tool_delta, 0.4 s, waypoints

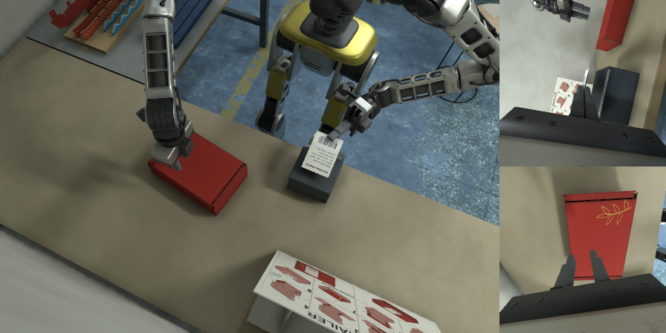R -186 839 423, 0 100 0, 41 0 91, 28. L 213 870 506, -74 0 -67, 0 100 0, 0. Base. Camera 990, -1 90 43, 100 1 0

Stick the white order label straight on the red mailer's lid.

L507499513499501501499
